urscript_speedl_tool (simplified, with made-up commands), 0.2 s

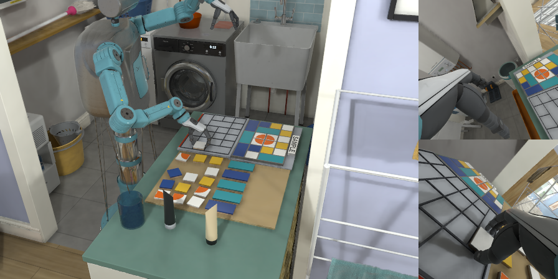R -55 1040 1666, 8 100 -3, 95 -8 -30, 55, tips 15 13 124, 22 82 125, 4 82 125. L 66 587 2004, 0 100 0, -100 0 4, 96, tips 15 12 123, 21 -106 124, 4 -106 125. Base. Camera 1084, -1 52 85, 100 1 0

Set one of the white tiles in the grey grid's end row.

right: speedl(in_tool([-0.004, 0.005, -0.064, 0.00, 0.00, 0.00]), a=5)
right: rq_move(86)
right: set_thumb([0.002, -0.018, 0.000])
right: set_index([0.000, 0.018, 0.000])
right: set_middle([0.000, 0.013, 0.000])
left: speedl(in_tool([0.000, 0.000, 0.000, 0.00, 0.00, 0.00]), a=5)
left: rq_move(0)
left: set_thumb([0.000, 0.000, 0.000])
left: set_index([0.000, 0.000, 0.000])
left: set_middle([0.000, 0.000, 0.000])
set_base([0.000, 0.000, 0.00])
